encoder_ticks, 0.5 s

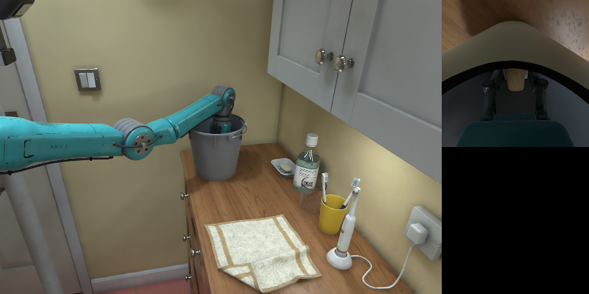R joints -34 66 37 -4 -112 -19, 954 427 928, -11 -14 -98, 79 -61 0, 50. Camera 725 -587 1493, 20 87 -45, 97 -22 2
1659,2796,2467,2008,773,1829,50

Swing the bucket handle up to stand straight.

1659,2821,2456,2007,759,1829,51
